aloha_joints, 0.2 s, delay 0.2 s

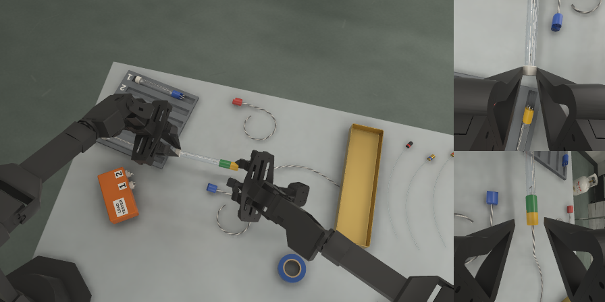R joints 61 44 61 -23 37 159, 422 96 900, 51 45 -74, 83 -5 55, 39. L joints 18 20 98 29 61 91, 452 255 887, -5 -42 -90, -100 6 3, 17. Camera 130 64 1785, 36 7 -93, 19 -98 0
[0.310, 0.344, 1.710, 0.501, 1.062, 1.584, 0.26, 1.073, 0.763, 1.056, -0.396, 0.649, 2.782, 0.59]

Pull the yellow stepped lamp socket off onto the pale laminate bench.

[0.310, 0.343, 1.710, 0.501, 1.062, 1.584, 0.11, 1.063, 0.832, 0.991, -0.400, 0.636, 2.777, 0.47]
